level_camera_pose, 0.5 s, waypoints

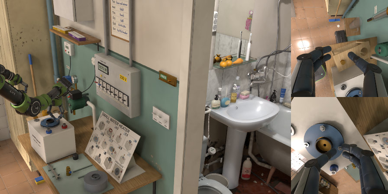R -565 956 1853, 0 100 0, 100 0 7, 12, tips 0 -15 146, 12 14 146, -12 14 146. L -867 886 2089, 11 94 33, 91 -22 35, 42, tips 0 30 146, 12 -28 146, -12 -29 147. Base. Camera 1207, 0 40 92, 100 -1 0
R359739713500600500600500507012t500500500i500500500m500500500 L283721772511594533591478535042t500500500i500500500m500500500 B500500500

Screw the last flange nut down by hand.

R359742713500600500600500506003t500506500i500496501m500496501 Lt500500499
